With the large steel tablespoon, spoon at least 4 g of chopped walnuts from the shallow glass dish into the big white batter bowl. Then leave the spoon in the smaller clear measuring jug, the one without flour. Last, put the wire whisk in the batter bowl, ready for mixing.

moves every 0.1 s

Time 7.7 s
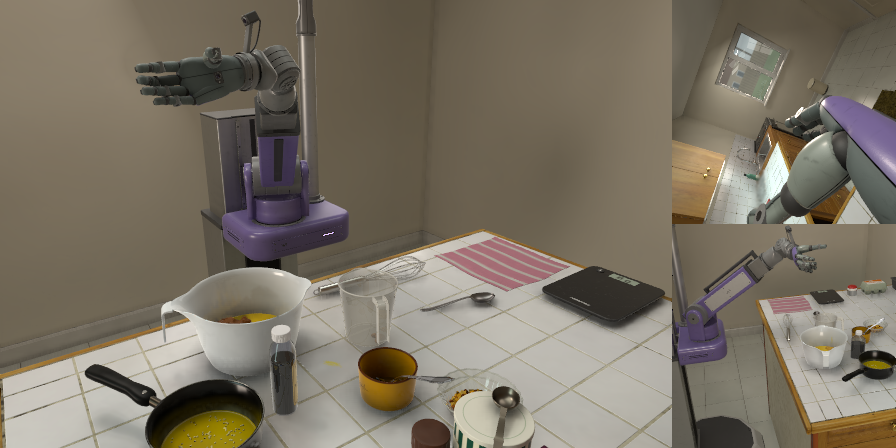C521 R439510444490484402403524506093t515490622i521603619m504605623r487605619l472601598e468529511

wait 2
Ri501500500r500493502l500498501
Ri502500500m501500500r500464501l501481507
Rm502500500r501442485l504457503
Rm502500500r503441464l509441481
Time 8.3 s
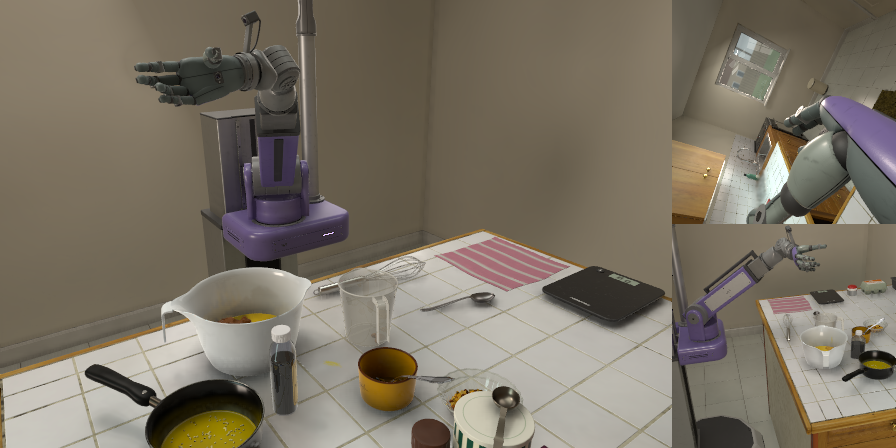C521 R438510444490484402403524506093t515490622i523603619m505605623r487568620l473580605e468529511

Ri501500500r504464462l509454467
Rr503486474l506477471
Rr501496489l503494489
Rr500499494l502498495
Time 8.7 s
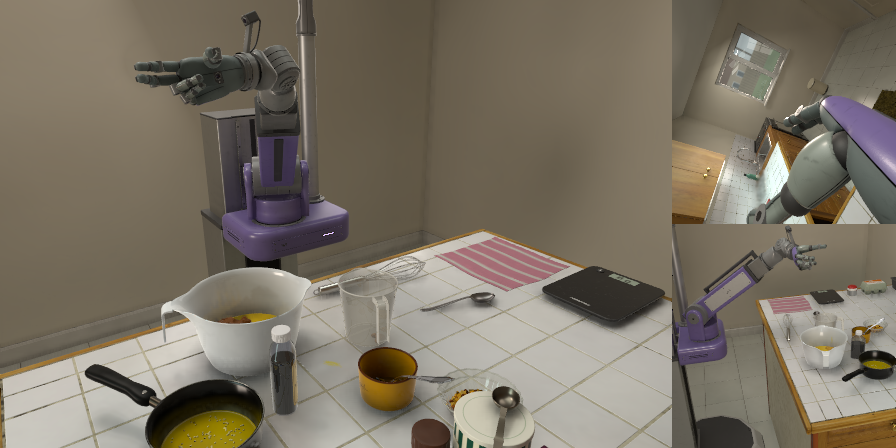C521 R438510444490484402403524506093t515490622i524603619m506605623r491532581l481533574e468529511

R503502497500499502500t500504500i500497501m500496500l501499497
R509506493499498504500t500507500i500494502m500493500
R518513486499495508500t500510500i500491503m500490500
R528520480498492513500t500511500i500492502m500489500
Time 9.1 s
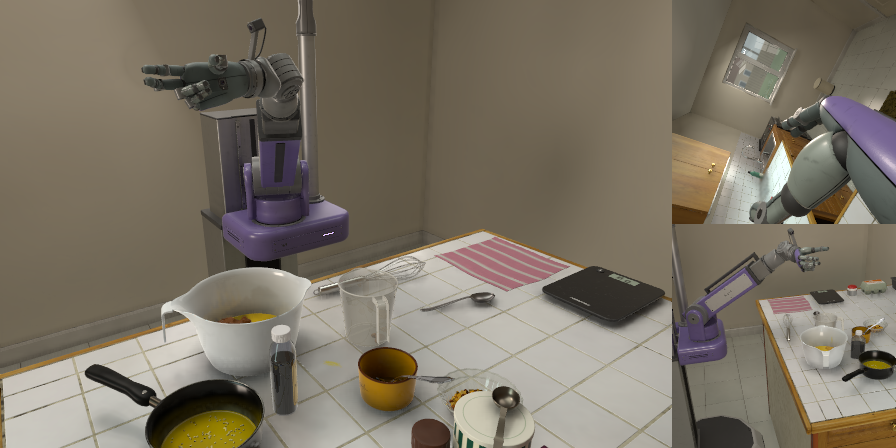C521 R443512441494483402402518503086t515497622i524597621m506598623r491532578l481532571e470533509

R536526476498489516500t500511500i500492502m500489500
R540528476498487517500t500511500i500491501m500489500
R543530477498485518500t500509500i500490501m500490500
R545531479498484518500t500507500i500489500m500490500
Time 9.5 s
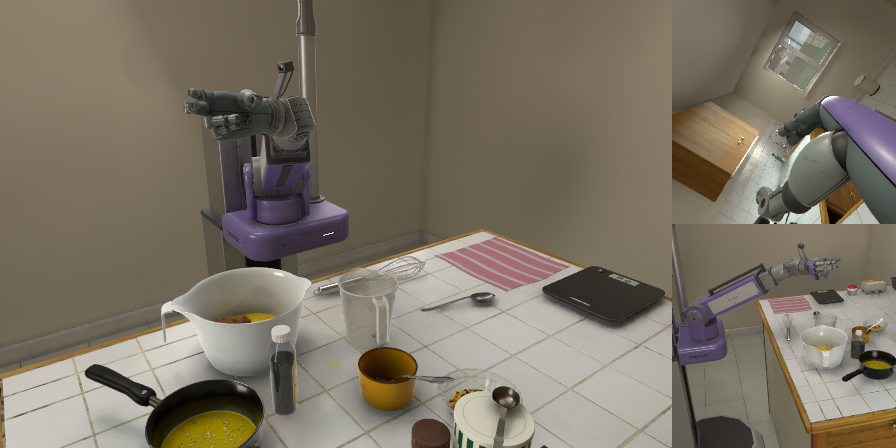C521 R460524431516481403401494485059t515511622i524586623m506584623r491532578l481532571e474549505

R545531482499483519500t500505500i500489500m500489500
R545532484500481519500t500505500i500490500m500489500
R545533486501479519500t500506500i500490500
R545533489502478519500t500507500i500494500m500495500
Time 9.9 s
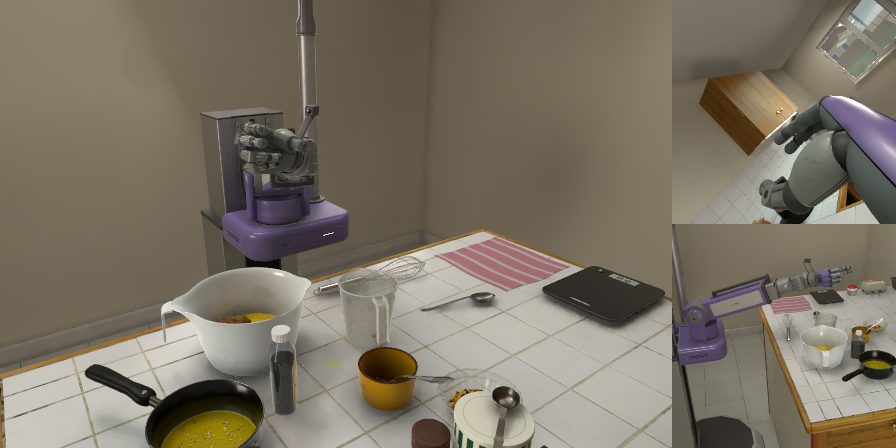C521 R480538424544488411414468461039t515518622i524572623m506571623r491532578l481532571e476563502

R544534494504478520500t500507500i500495500m500496500
R542534498505478520500t500508500
R542534503507478520500t500504500
R541536507510478520500t500502499i500498499m500499499
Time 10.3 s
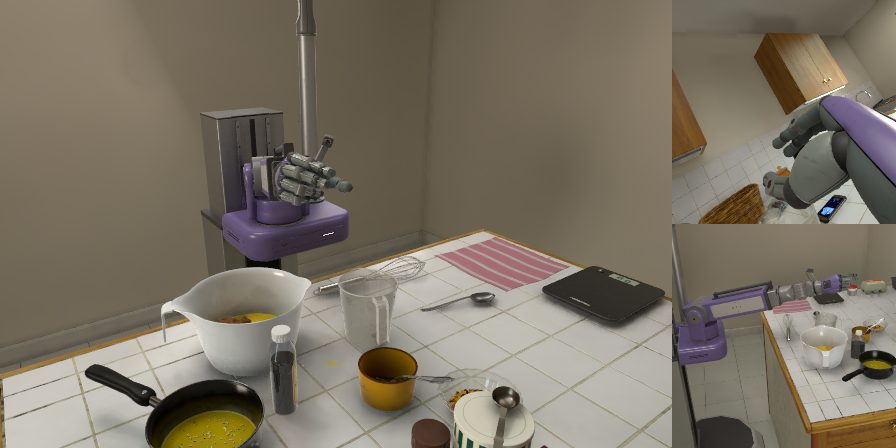C521 R500553424570509429441451436027t515526622i524567623m506567623r491532578l481532571e475570500

R540536513513480520500t500502500i500499500m501500500
R538536517514482520500
R538534522515483520500i500501500
R537533526515485520500
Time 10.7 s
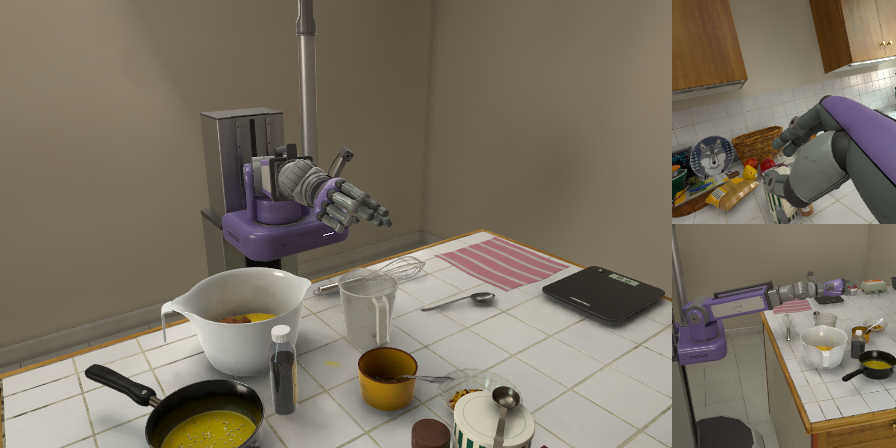C521 R517569431578542454475453415024t516528622i524566623m507567623r491532578l481532571e477570501

R537532529515487520500m499500500
R536531532514489520500
R536531534514490520500
R535531534513492519500
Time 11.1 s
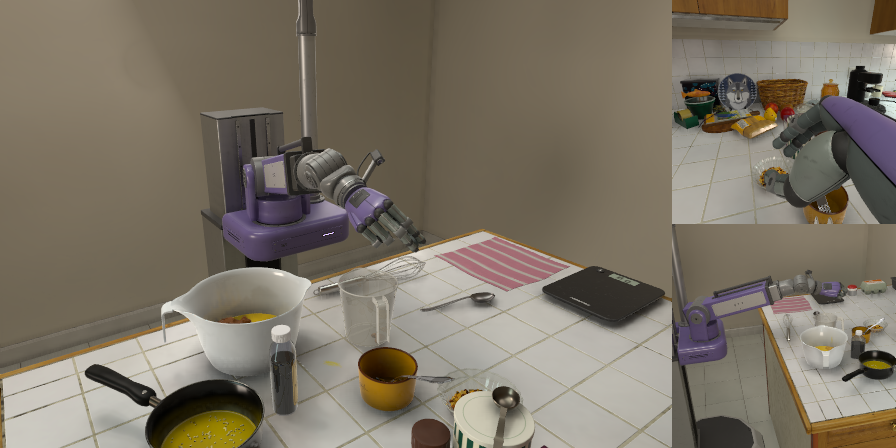C521 R533584445568570477501468405025t516528622i524567623m506567623r491532578l481532571e487567505

R535531535512493518500
R534531537512493518500
R533531537511494517500
R533531537510495517500
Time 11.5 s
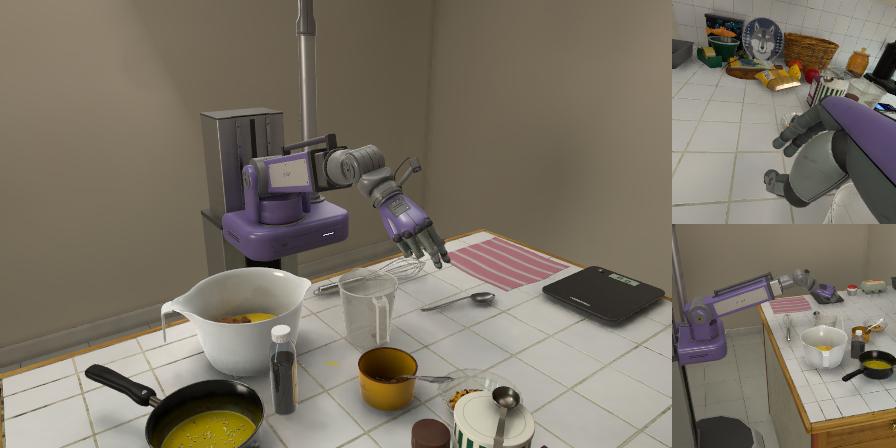C521 R546599461548587496516486402025t516528622i524567623m506567623r491532578l481532571e502567511

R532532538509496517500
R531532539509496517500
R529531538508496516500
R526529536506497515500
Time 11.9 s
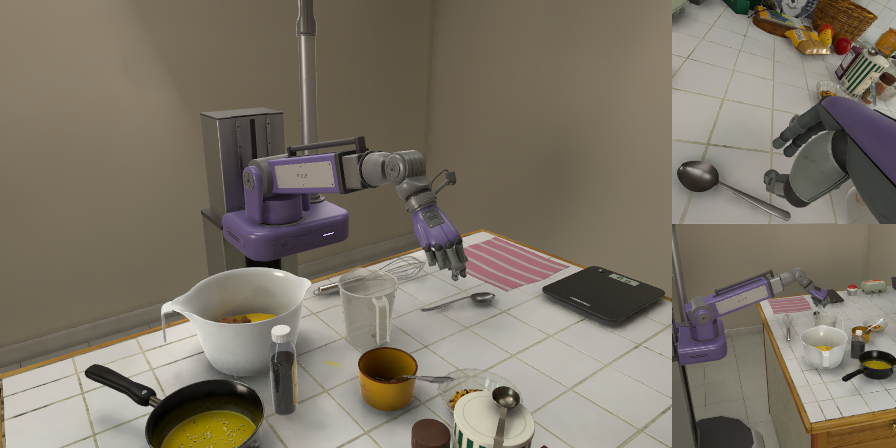C521 R559613478526596509523503403025t516528622i524567623m506567623r491532578l481532571e520570518

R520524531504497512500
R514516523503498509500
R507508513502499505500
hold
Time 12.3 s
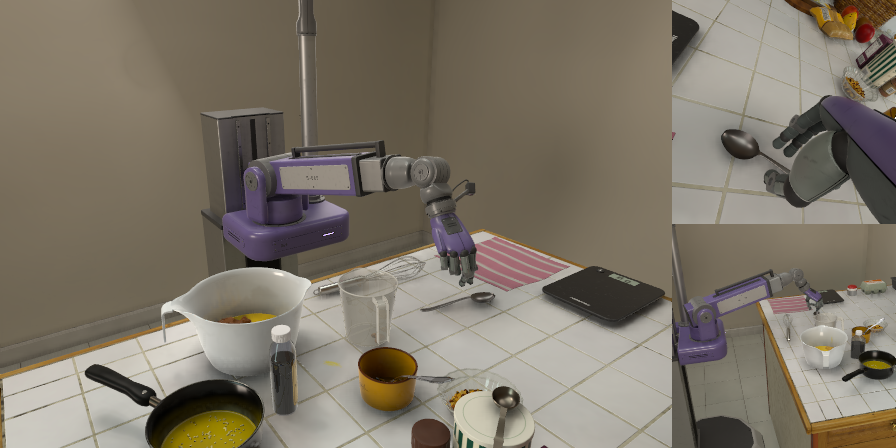C521 R565621488511598513524510403025t516528622i524567623m506567623r491532578l481532571e531574524

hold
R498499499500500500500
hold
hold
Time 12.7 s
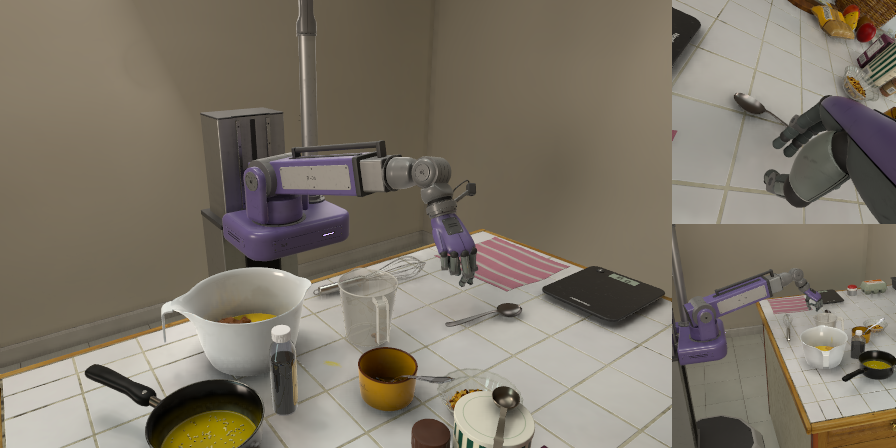C521 R565621488511599513524510403025t516528622i524567623m506567623r491532578l481532571e531574524

R499499500
R500499498
R504500491500499500500
R509502483
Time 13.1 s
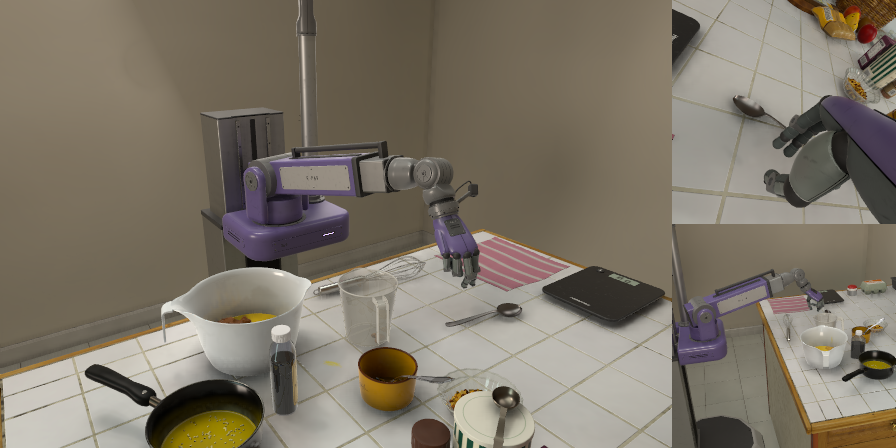C521 R566621486511599513525510404025t516528622i524567623m506567623r491532578l481532571e532574523

R514503474500498500500
R516503470500498500500
R516505469500498499500
R513509473500498499500
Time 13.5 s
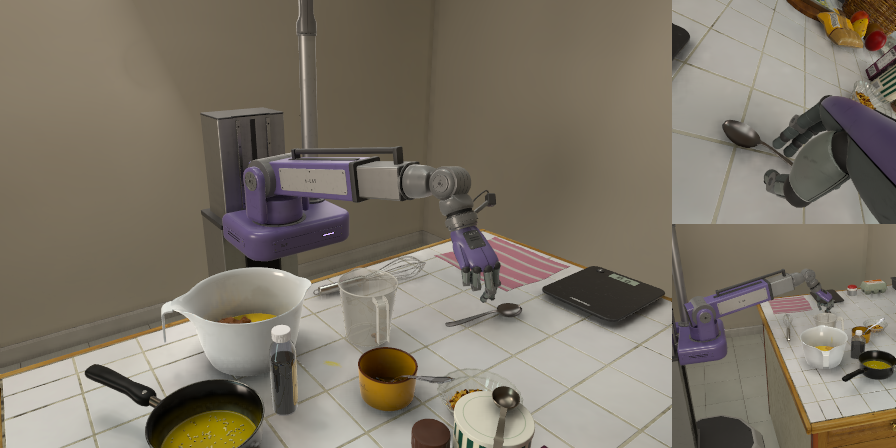C521 R573624473510598514528511404025t516528622i524567623m506567623r491532578l481532571e539575511

R508515482
R504518491
R501517497
R500514500
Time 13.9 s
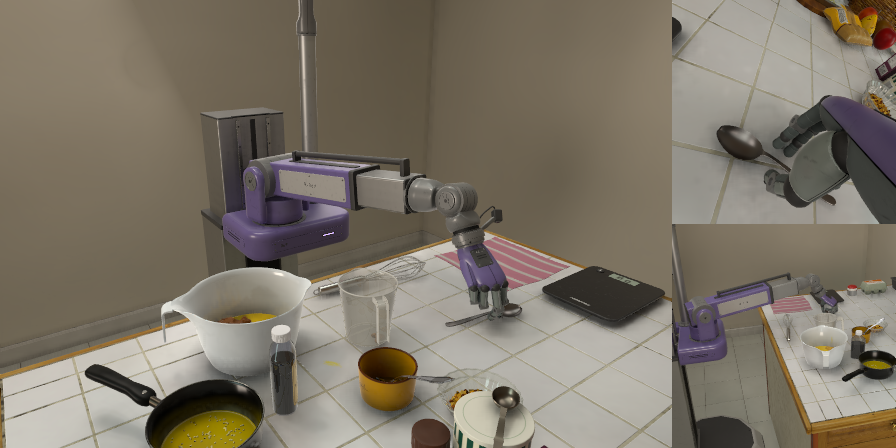C521 R576631470510598514528511405025t516528622i524567623m506567623r491532578l481532571e541581506

R499510500
R499506500
hold
R498503501
Rm500502501
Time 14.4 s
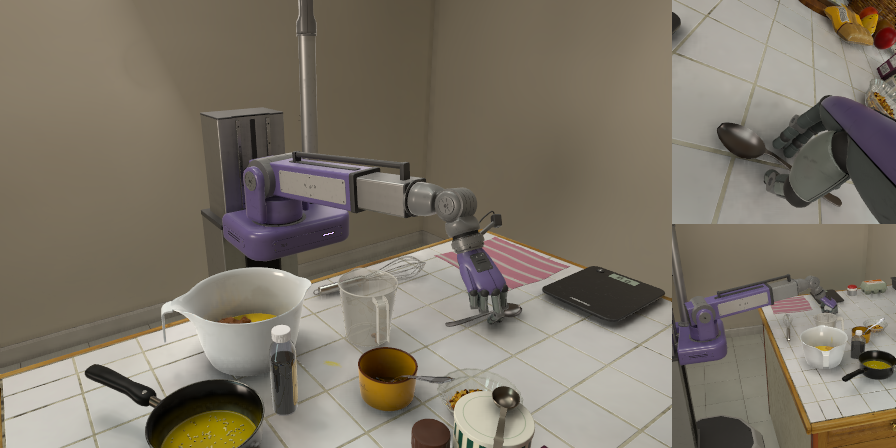C521 R576633470511599513528510405024t516528622i524567623m506566622r491532578l481532571e541583506

hold
Rt499502499i500501500
Rt500505499i500498500m500498501
Rt500505500i500497500
Rt500504500i500497500m500497501
Rt500504500i500496500m500497501
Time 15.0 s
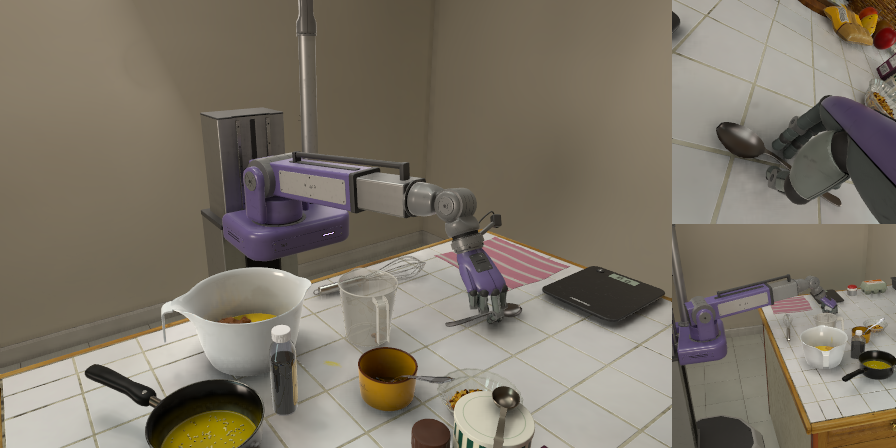C521 R575633469511599513528510405017t515533622i524565623m507564622r491532578l481532571e541583506

Rt500504500m500497501
Ri500496499m500497501
Rt500503500i500496499m500497501
Rt500504500m500497501
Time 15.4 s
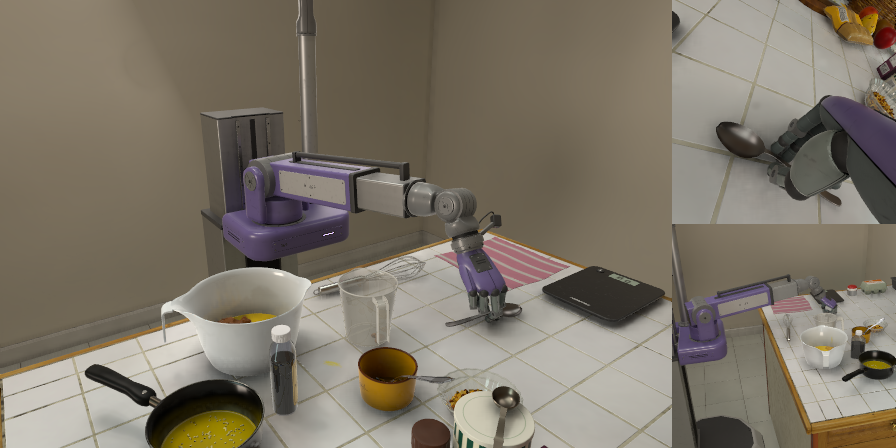C521 R575633469511599513528510405007t515537622i524560622m507558622r491532578l481532571e541583506

Ri500500501m500497501
Rt499504500m500497501
Rt499499500m500502501
Ri500497500
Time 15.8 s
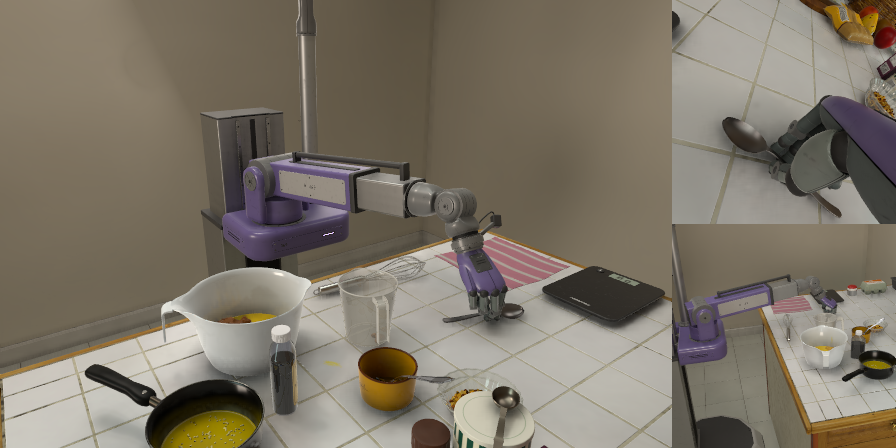C521 R575633469511599514528510405003t515539622i524560622m506554622r491532578l481532571e541583506

Ri500495499
Ri500495499
Ri500495499
Rt501505499i499499500m500501501
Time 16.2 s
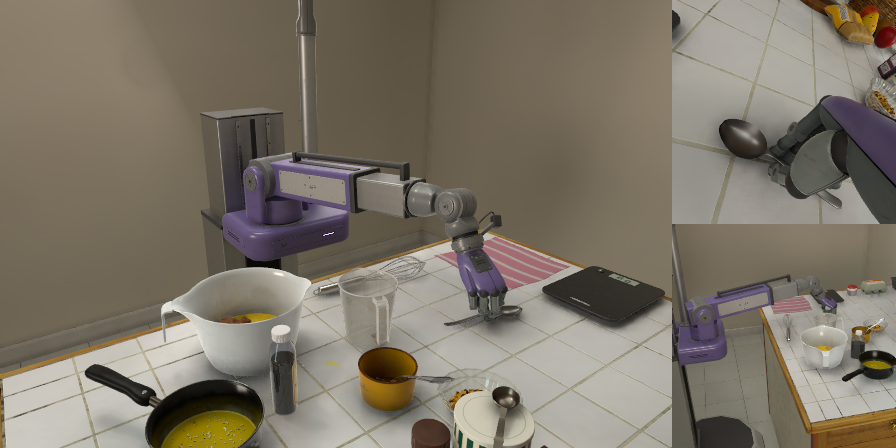C521 R575633470511598514528510405002t515537622i524554621m506555621r491532578l481532571e541583506

Rt501510497i499498499m500498500r500499497l501500497
Rt502512496i499497499m500497499r500499496l502499496
Rt501508497i499495499r500499496
Ri499497499m500498499r500499496l502500496
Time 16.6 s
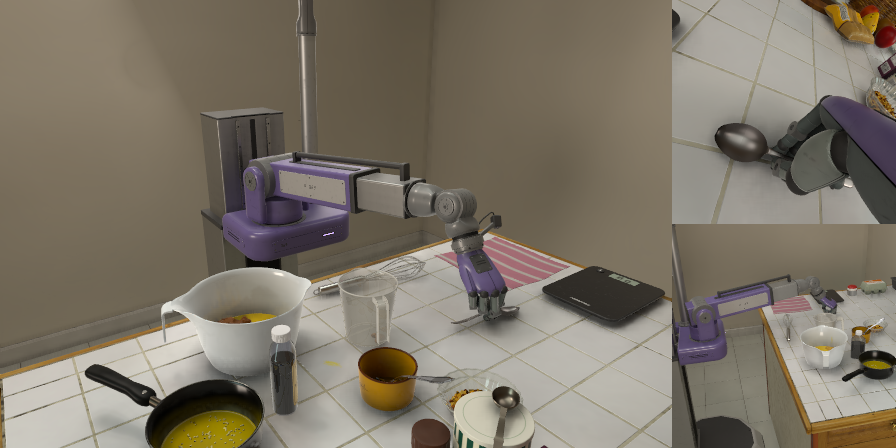C521 R575634470510598514528510405000t515544621i523554621m506553621r491531575l482531567e541584506

Rt501507497i499496499m500499500r500499496l502500496
Rr500499496l501500496
Rr500499496l501500496
R499499501r500499496l501500496
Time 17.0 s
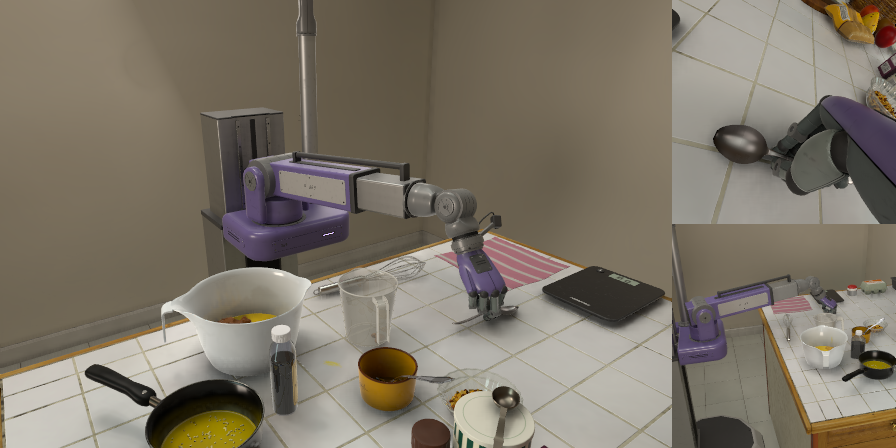C521 R575634470511598514528510405000t515544621i523553621m506552621r491529571l483531562e541584506

R499497501r500499496l501500496
R500494501m499498500r500500496l500500497
R499488500t501504498i500498499m499499500r500500496
R499482500t500501500i500499500m500500501l501500501
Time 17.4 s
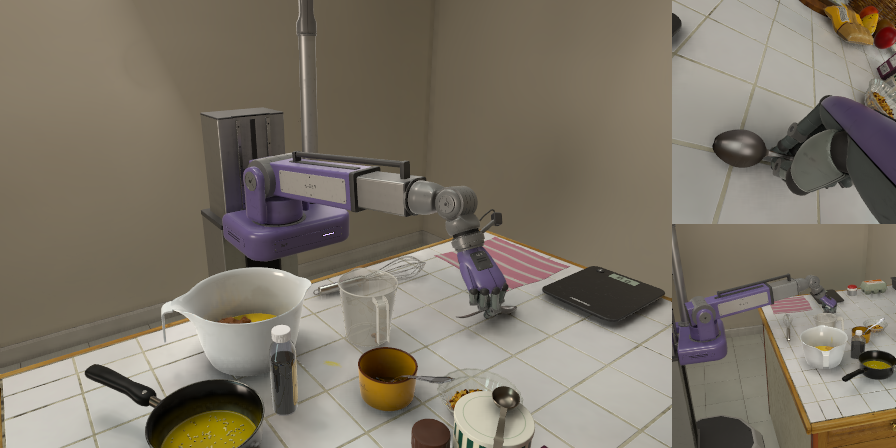C521 R576631470511598514528511405000t515544620i523553621m506553622r492529566l483531557e541582506

R499478500r500501499l501500503
R499477501r500501501l501500504
R499481501t501503499r500501502l500500504
R499486500l500500504
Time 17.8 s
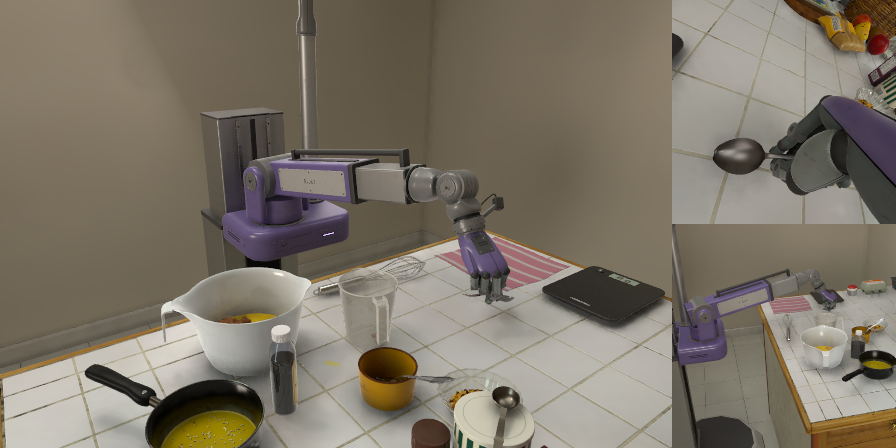C521 R576623470511598514528511405000t515543621i523553621m506553622r492530568l483531560e541575506

Rt501505498i500498499m500499499
Rt501506498i499497499m500498499r500500498l501500501
Rt501506498r500499496l501500499
Rt501507498i499496499m500497499l501500498
